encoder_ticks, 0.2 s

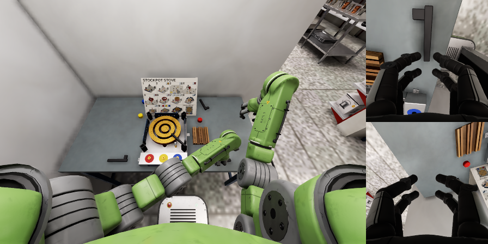R joints 19 -17 85 60 119 149 29, 507 -346 327, 26 -9 -96, 33 94 0, 34, tips 18 -25 146, 18 25 146, -18 25 146, -18 -25 146. L joints -55 11 56 16 31 -100 94, 366 -214 74, 0 1 -100, -99 -13 0, 22, tips 19 19 146, 18 -19 146, -18 -19 146, -18 19 147. Torso joints 829. Base. Head 0 55. Camera 105 -3 845, 57 0 -82, 0 -100 0
2262,1857,3020,2734,3400,3742,2380,34,18,-25,146,18,25,146,-18,25,146,-18,-25,146,1419,2173,2688,2230,2399,905,3118,22,19,19,146,18,-19,146,-18,-19,146,-18,19,147,829,0,0,2048,2049,2674

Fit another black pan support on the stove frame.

2264,1858,3020,2733,3401,3742,2380,33,18,-25,146,18,25,146,-18,25,146,-18,-25,146,1420,2170,2688,2233,2400,909,3115,21,19,19,146,18,-19,146,-18,-19,146,-18,20,147,829,0,0,2048,2049,2674
